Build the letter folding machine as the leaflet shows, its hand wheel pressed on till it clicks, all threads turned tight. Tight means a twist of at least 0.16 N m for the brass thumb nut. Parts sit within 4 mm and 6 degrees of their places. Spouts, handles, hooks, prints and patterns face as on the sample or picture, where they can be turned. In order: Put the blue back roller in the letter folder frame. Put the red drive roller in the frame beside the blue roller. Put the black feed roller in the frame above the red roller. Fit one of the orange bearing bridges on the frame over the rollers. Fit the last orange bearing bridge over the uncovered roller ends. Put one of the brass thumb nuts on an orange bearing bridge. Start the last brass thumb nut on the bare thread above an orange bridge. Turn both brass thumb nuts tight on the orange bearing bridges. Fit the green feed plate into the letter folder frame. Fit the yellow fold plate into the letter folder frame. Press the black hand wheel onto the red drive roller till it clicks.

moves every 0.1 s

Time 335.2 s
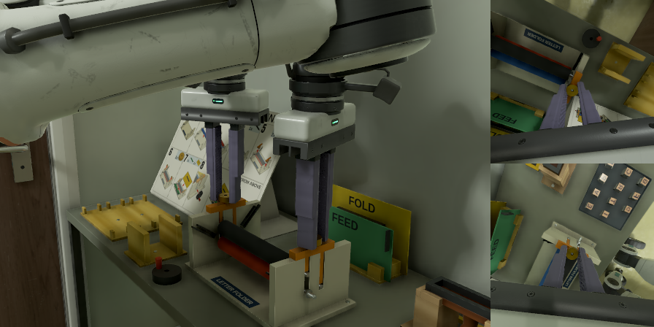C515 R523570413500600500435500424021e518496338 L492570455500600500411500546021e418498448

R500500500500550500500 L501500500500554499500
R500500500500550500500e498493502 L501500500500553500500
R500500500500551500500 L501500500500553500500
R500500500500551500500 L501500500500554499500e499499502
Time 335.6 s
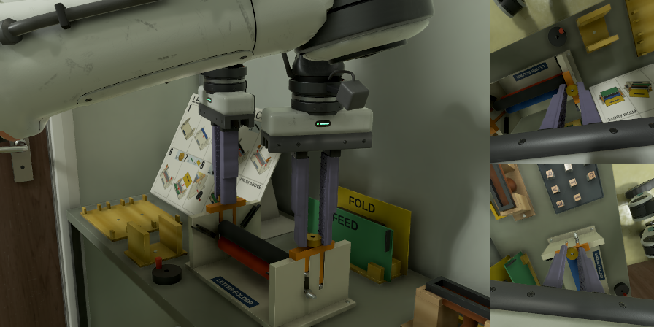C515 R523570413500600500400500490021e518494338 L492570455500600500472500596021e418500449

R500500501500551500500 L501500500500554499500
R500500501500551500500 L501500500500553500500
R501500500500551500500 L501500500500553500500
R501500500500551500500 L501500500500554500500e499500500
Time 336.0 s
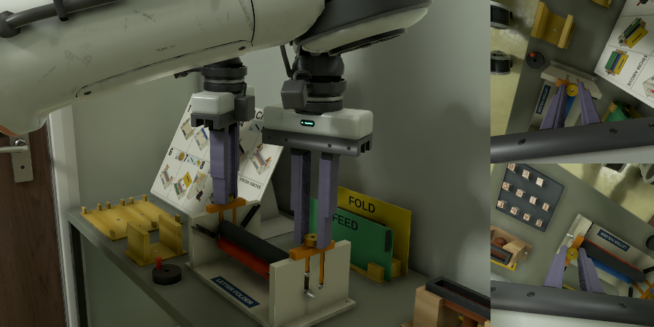C515 R523570413500600500421500562021e517492339 L492570455500600500550500587021e418501449

R501500500500552500500 L501500500500554500500
R501500500500553500500e498494501 L501500500500555500500
R501500500500553500500 L501500500500556500500
R501500500500554500500 L500500500500556499500
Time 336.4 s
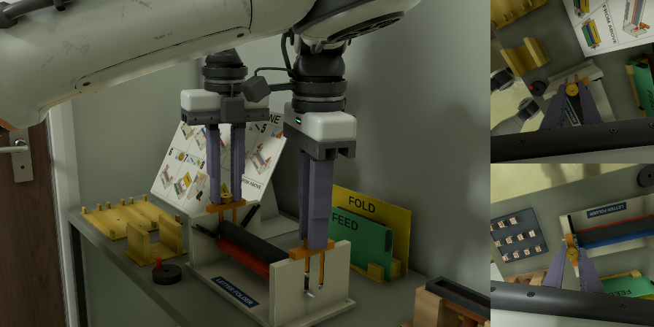C515 R523570413500600500485500599023e517490339 L493570455500600500597500525023e418502449

R500500500500554500490e497492501 L500500500500556499500e499499503
R500500500500553500500 L501500501500556500500
R499500500500553500500 L501500500500555500500
R500500501500549500500 L501500500500552499500
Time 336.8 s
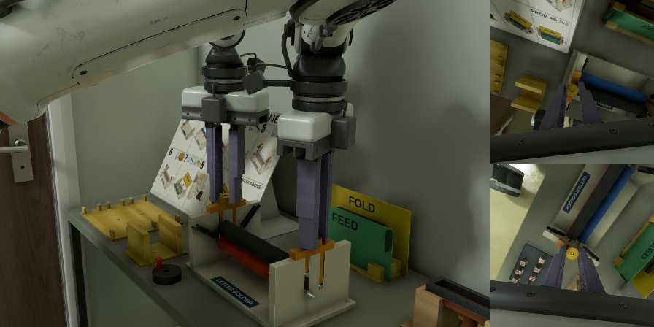C515 R523570413500600500550500586023e516487339 L493570455500600500590500456023e418503449

R500500501500532500500 L500500500500534499500
R500500500500513500500 L500500499
hold
hold
hold
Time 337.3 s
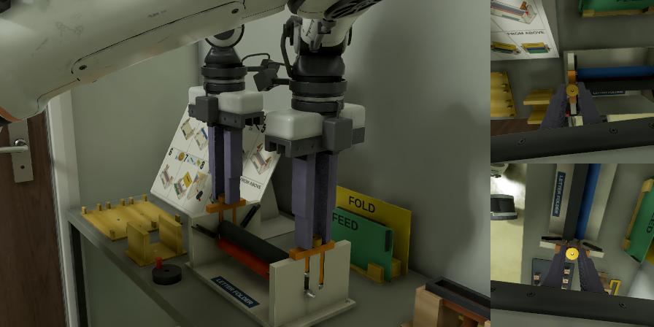C515 R523570413500600500579500562022e515487340 L493570455500600500566500425022e417503450

L500500500500501500500
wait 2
R500500500500511500500
R500500500500519500500
R500500500500514500500
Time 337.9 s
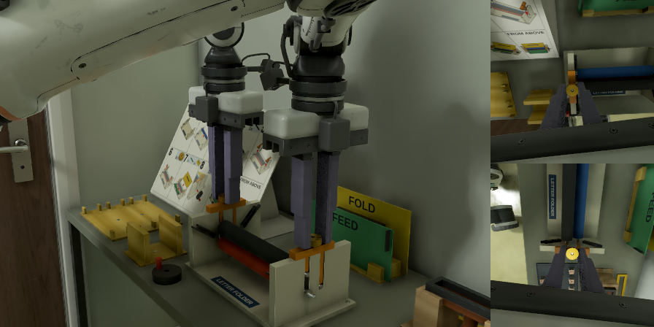C515 R523570413500600500588500548022e515486340 L493570455500600500566500425022e417503450

hold
hold
R500500500500511500500
R500500500500519500500
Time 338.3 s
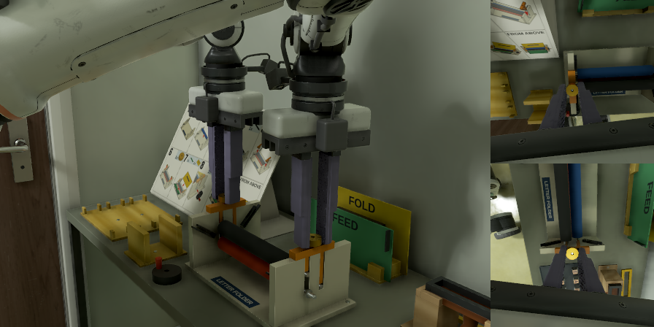C515 R523570413500600500593500538022e515486340 L493570455500600500566500425022e417503450

R500500500500514500500
hold
hold
R500500500500502500514 L500500500500501500513
hold
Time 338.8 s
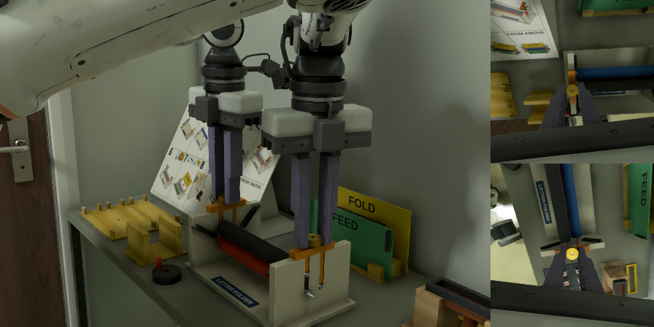C515 R523570413500600500595500531021e515486340 L493570455500600500566500425022e417503450

hold
hold
hold
hold
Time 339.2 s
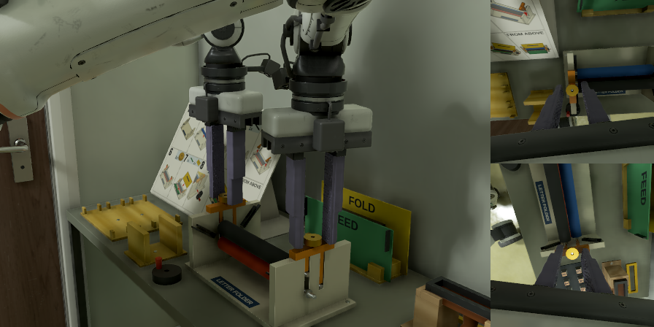C515 R523570413500600500595500530035e515486340 L493570455500600500565500424035e417503450

hold
hold
R500493500 L500494500
R501486500500499500481e497491499 L499487501
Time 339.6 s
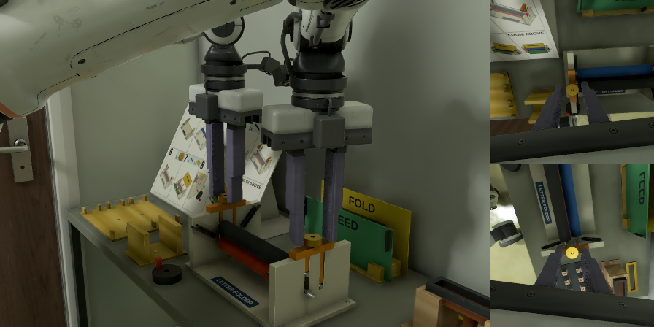C515 R523568413500600500595500530035e515485340 L493568455500600500565500424035e417503450

R502478501501496499500 L496479506500498500500
R503476503501492498500 L490476514500496500500e491484508
R505484504501487497500 L481483526500494500500e482486519
R507494505502484495500 L474493536500492500500e476493527
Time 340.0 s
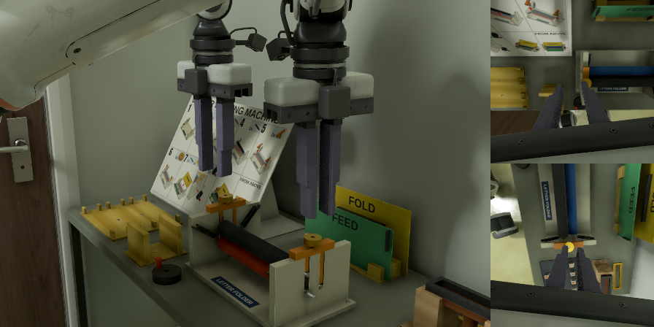C515 R525561414504600502590496544016e514481339 L487560463500600500570500429035e413497454

R508500506502482495500 L471500541500490500500e472497529
R508501506502482495500 L470500541500490500500e473498526
R508501505501482494500 L470501541500490500500e474501523
R508500505501482494500 L470501540500491501500e476500518
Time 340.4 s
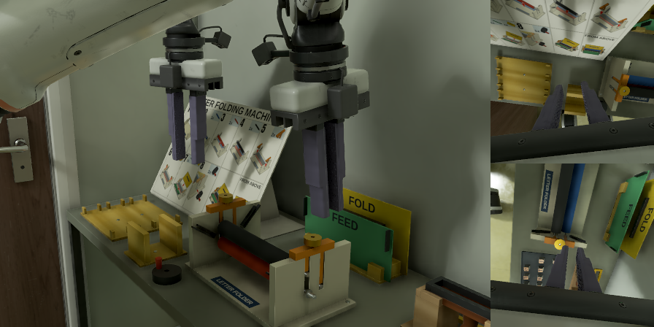C515 R528561416511599506574488567016e514482338 L474561481501600500581499441035e401497466

R507499505501482494500 L473501537500491501500
R507499505500483494500 L477500532500492500500
R508499505500483494500 L483500523500495500500
R508500506500482494500 L490500514500497500500
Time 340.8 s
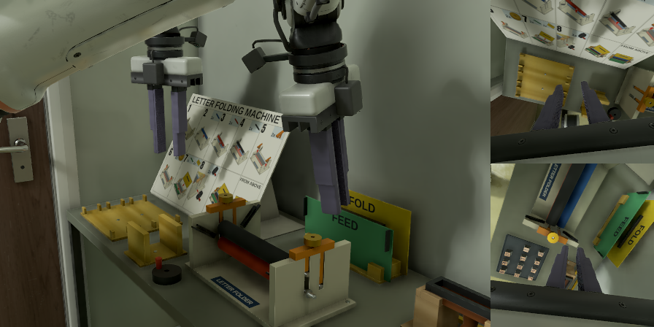C515 R531560418517598510555482582016e514482338 L465561493501600500586499448035e393497471

R508500505500482494500 L496500506
R508500505500483493500
R507500505500483493500
R507501505499483493500
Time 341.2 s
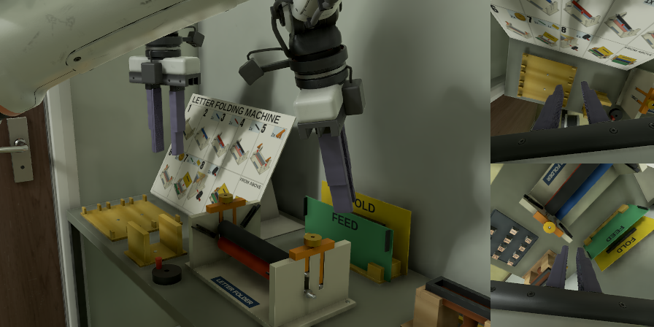C515 R535560421524596516525478594016e515483336 L464561494501600500586500450035e392497472

R508501505498483493500
R508501505498483493500
R507501505498483493500 L500500500
R507502505498483492500e500499499
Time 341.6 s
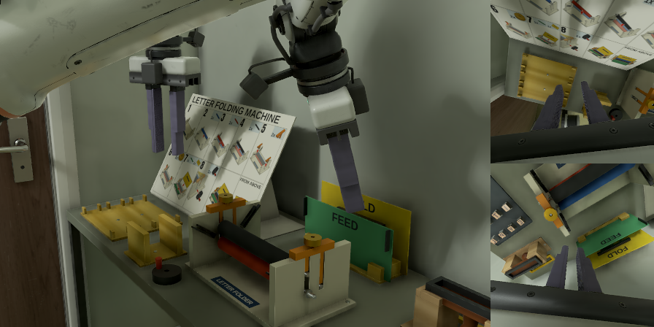C515 R538561423530593520498480598016e515484336 L464561494500600500586500449035e392497472

R508503505498483492500e500498499
R507504506498483492500
R507506505498484492500
R508508505497484491500
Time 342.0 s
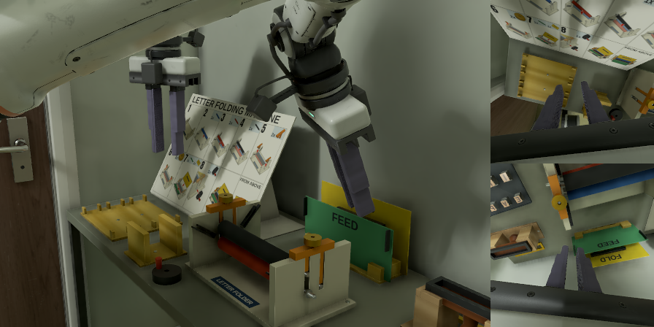C515 R541563426535590525470486594016e515484336 L464561494501600500586500450035e392497472

R508510506497484491500
R507512506497484491500
R507512504496485492500e503509500
R506511504497487493500e504513499
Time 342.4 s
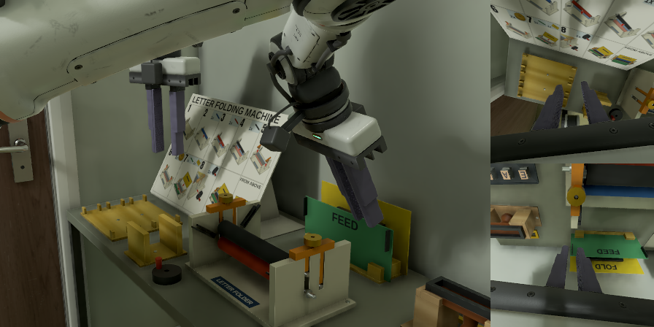C515 R545568428541587529448496585016e516487337 L464561494500600500586500450035e392497472

R504508503498491494500e503510499
R502505502499494496500
R501502502
hold
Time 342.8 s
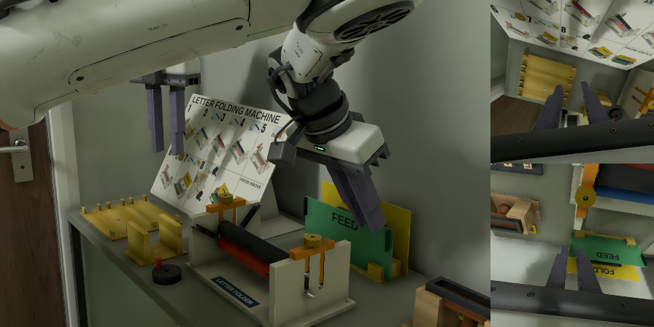C515 R546570429542585531441500581016e517490336 L464561494501600500586500450035e392497472

hold
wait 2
R502504501
R504508503
R507515505
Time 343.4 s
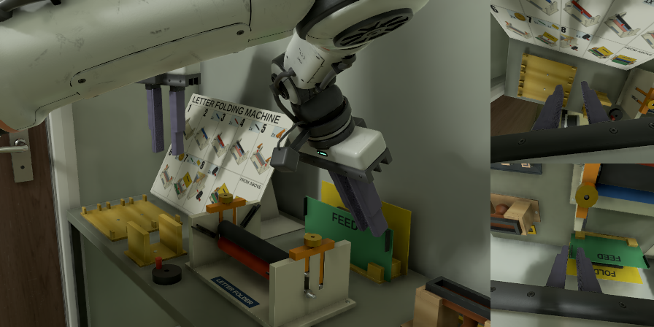C515 R547573430542585531442500581016e517491337 L464561494501600500586500450035e392497472

R510520507
R511522507
R510519507
R506514505
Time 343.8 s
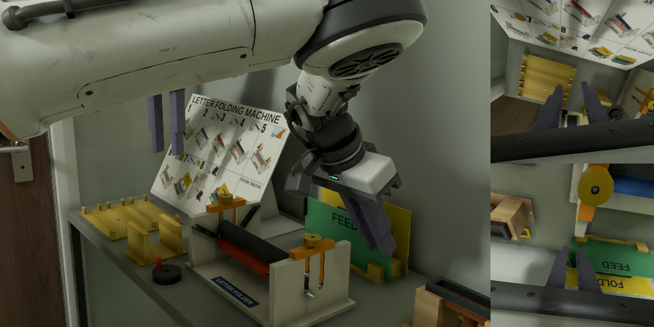C515 R551581432542585531442500581016e518496342 L464561494500600500586500449035e392497472

R504508503
R502504501
R501501501
hold
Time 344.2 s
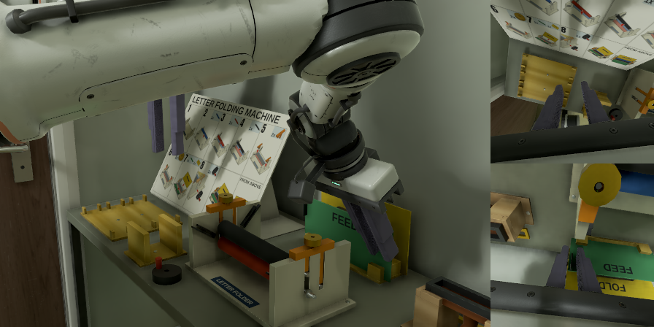C515 R552583433542585531442500581016e518498343 L464561494501600500586500449035e392497472

hold
R500500500500500500484
hold
hold
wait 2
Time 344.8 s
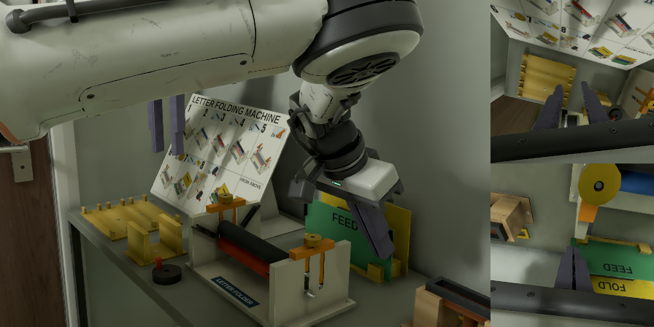C515 R552583433542585531442500581001e518498343 L464561494501600500586500450035e392497472

hold
R499499500
R499493500
R499485500
R499470500e498485495
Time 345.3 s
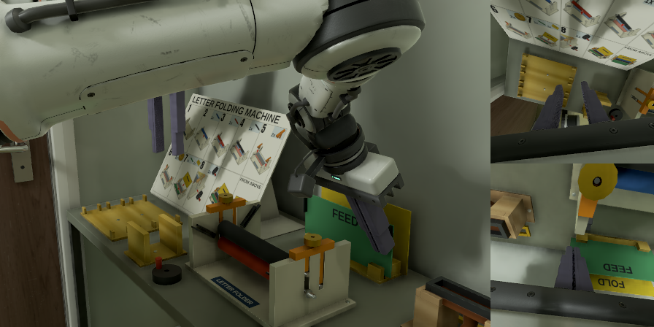C515 R552581433543585531442500581001e518496342 L464561494500600500586500450035e392497472

R499458500499499500500e496479494
R497449500498497499500e495477492
R495446500498495498500e495477492
R493446500497493498500e494478493
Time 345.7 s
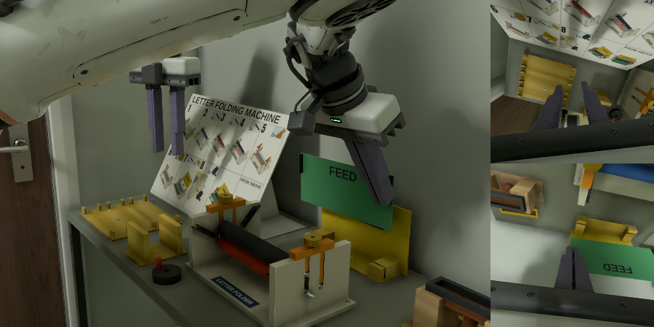C515 R550559433542585530438503578001e516487339 L464561494500600500586500449035e392497472

R491446500496492498500e492478496
R488450501494489497500
R485457501493486495500
R484471501493485495500
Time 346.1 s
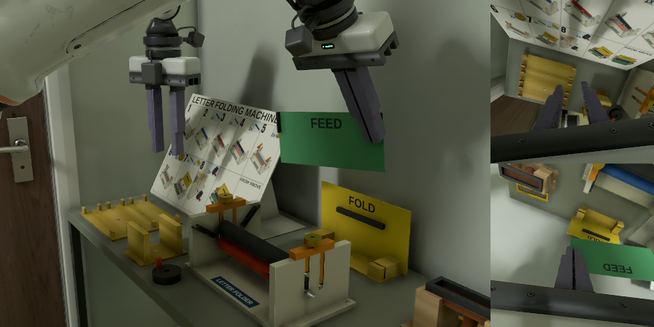C515 R546540433542586530428511568001e512478338 L464561494500600500586500450035e392497472

R483485500493484495500
R483494500492484495500
R483498500492484495500
R482499501492484495500
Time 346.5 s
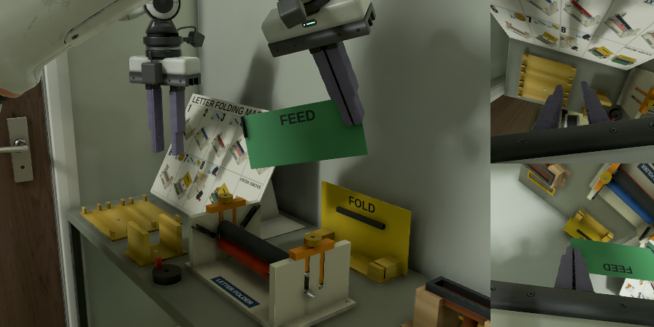C515 R538533433541586530414526544001e511475338 L464561494500600500586500450035e392497472

R483499501493484496500
R483499501493483496500
R483499500492483495500
R482500500492484495500
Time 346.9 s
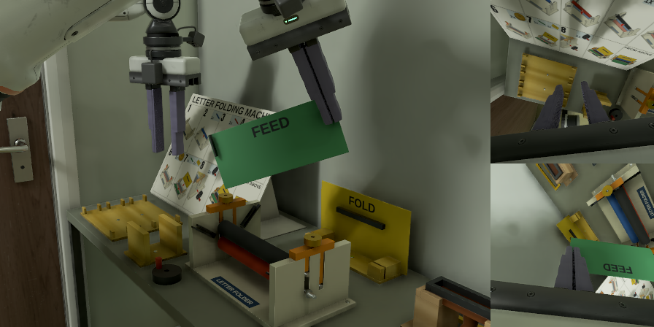C515 R530533433540587530408537517001e510474338 L464561494500600500586500449035e392497472

R482500500492484496500
R483499500492484496500e496493503
R483499500492484495500
R482500500493484495500
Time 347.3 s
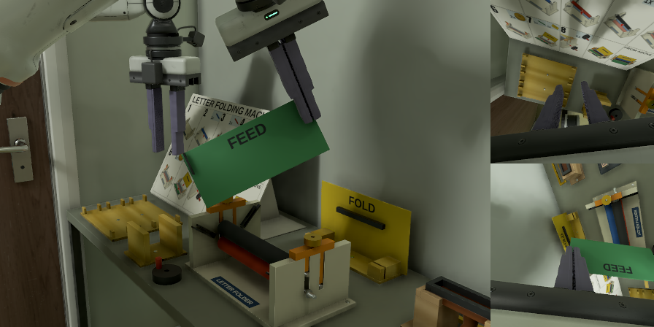C515 R522533434539587529411544489001e508471340 L464561494501600500586500449035e392497472

R482501501493483496500
R483500500492483496500
R483500500492484496500
R482500501492484495500
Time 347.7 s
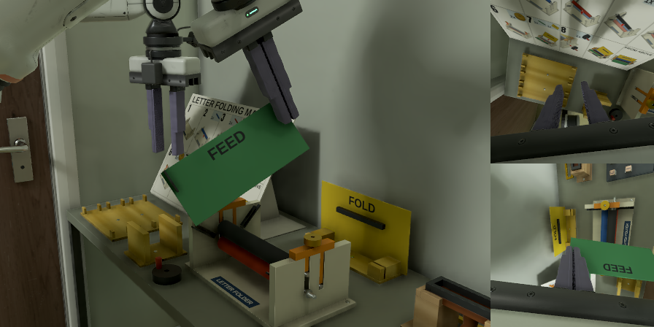C515 R515533434538588529420547462001e507470342 L464561494500600500586500450035e392497472

R482501500492483495500
R483501500493483496500
R483502500493484496500
R483502500492484495500
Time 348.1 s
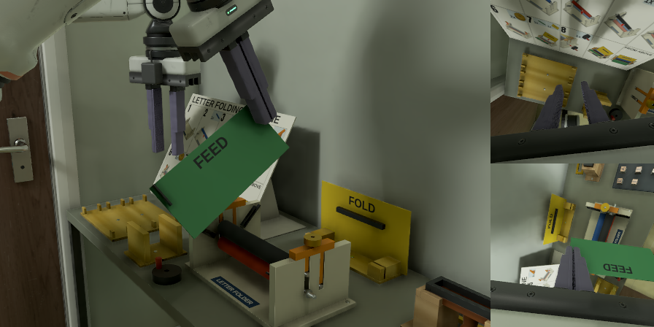C515 R507534434538588528437547438001e506469344 L464561494500600500586500450035e392497472

R482502501492483495500
R483503500492483496500e494495506
R483504500492484496500
R483503500493484496500
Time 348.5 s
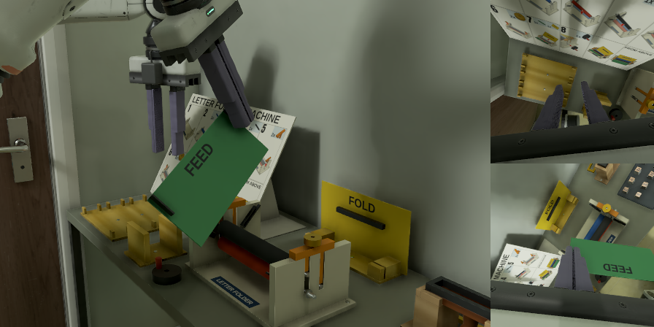C515 R499535434537589527459542419001e503468347 L464561494500600500586500449035e392497472

R482504500493483496500
R482505500493483496500
R483506500492483496500
R483508500492483496500
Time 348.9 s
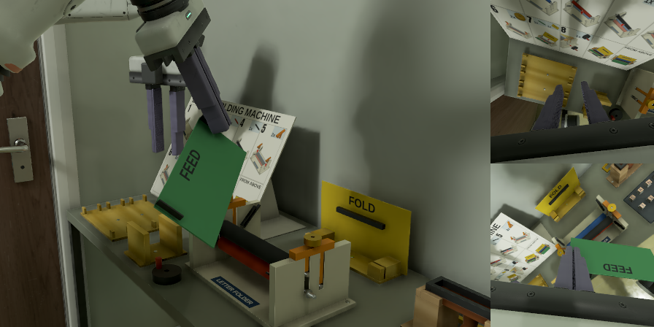C515 R492537434536589526484534407001e502467350 L464561494500600500586500450035e392497472

R482509500493483496500
R482510500493483496500
R483511501493483495500
R483513501493483495500
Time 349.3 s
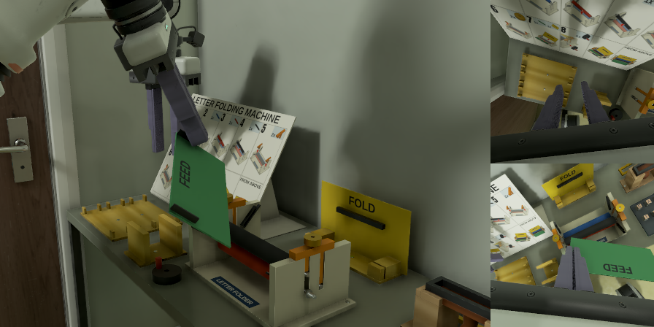C515 R484542434536590526511524404001e501468354 L464561494500600500586500450035e392497472

R482515500492483496500
R482518499492484496500
R483519500493484496500e493502513
R483520500493483496500
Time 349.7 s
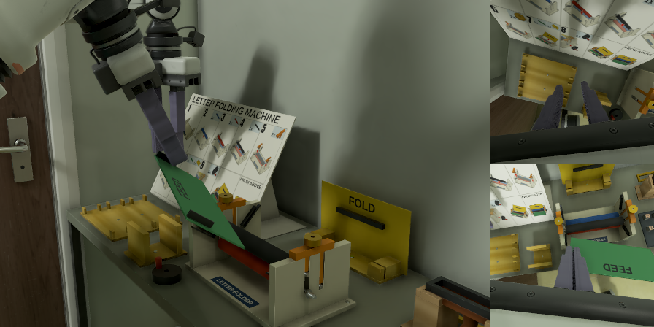C515 R477548434535590525534513407001e498470360 L464561494500600500586500450035e392497472

R484521500493483496500
R489525502494485497500
R494527504495489497500
R499523505497494498500
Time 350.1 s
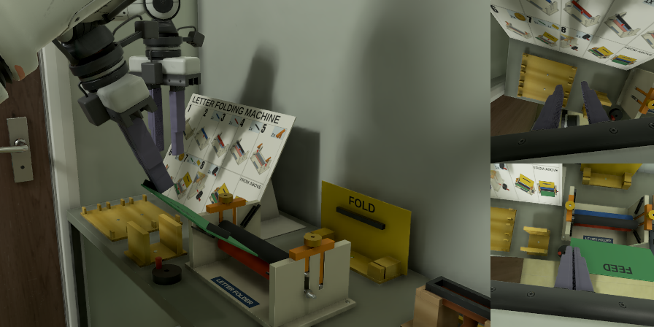C515 R471560435534591525557501418001e496474367 L464561494500600500586500450035e392497472

R504516504
R504508502
hold
hold
hold
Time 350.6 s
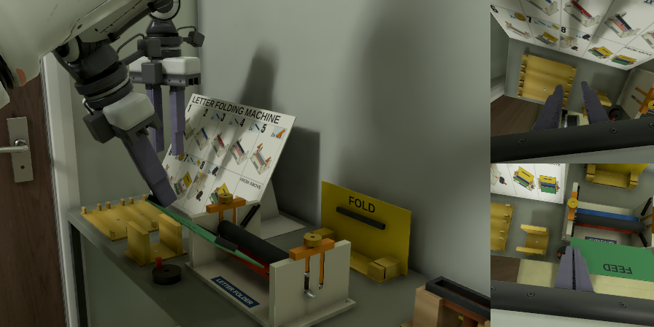C515 R472564436535591525558500419001e497476368 L464561494501600500586500449035e392497472

hold
R502502501499499500500
R504505503
R505507503
R505507503
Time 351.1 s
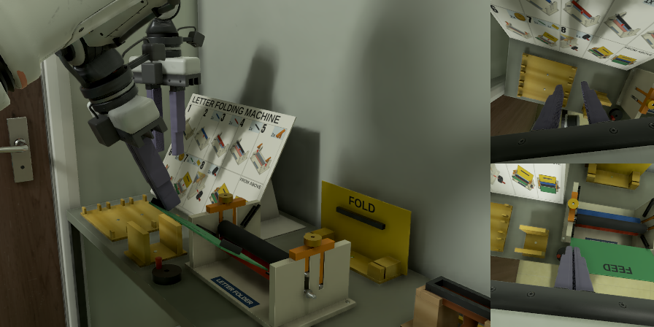C515 R474566437534591524559499419001e497478369 L464561494500600500586500450035e392497472

R507508504
R509509506
R512511509
R513512510
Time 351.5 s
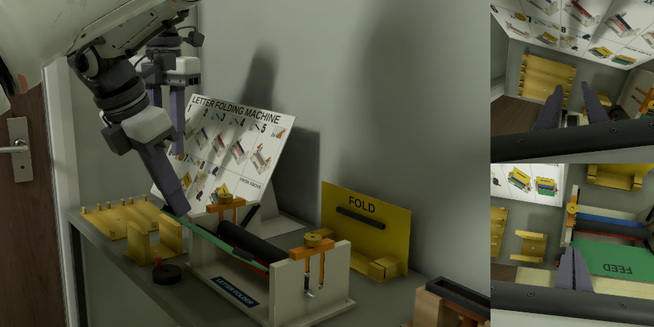C515 R477569439534591524559499419001e498480370 L464561494501600500586500450035e392497472

R511509507
R507506504
R503503502
R501501501
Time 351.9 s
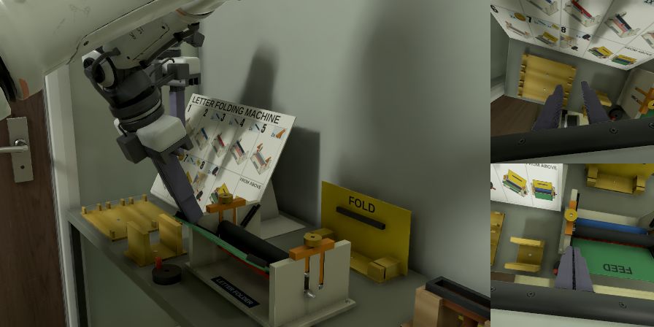C515 R481573442534591524559499419001e499483370 L464561494501600500586500450035e392497472

hold
hold
R500501500500500500511
hold
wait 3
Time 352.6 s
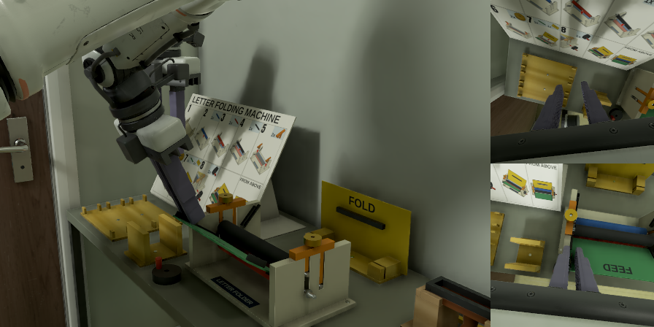C515 R481573442534591524559499419012e499483370 L464561494501600500586500450035e392497472

hold
hold
hold
R497494499
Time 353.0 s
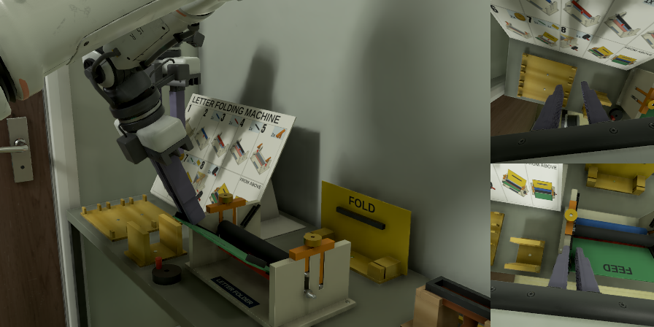C515 R481573442534591524559499419012e499483370 L464561494500600500586500450035e392497472

R495486497500500500540
R495476495502502500540e498484491
R498471495505505501540e500482486
R508481499509509502539
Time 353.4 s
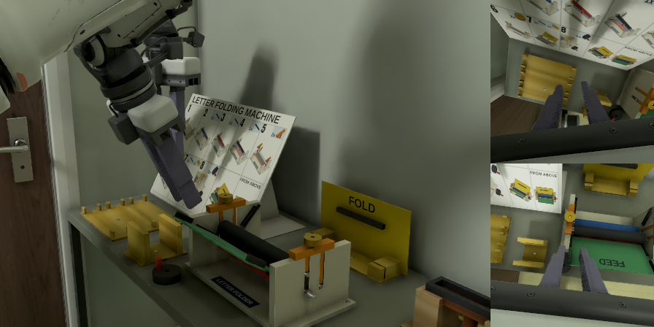C515 R479564441535590526556503417038e499477367 L464561494500600500586500450035e392497472

R518496504512512503500
R524503506513513503500
R524504507513513503500
R523503507513513502500
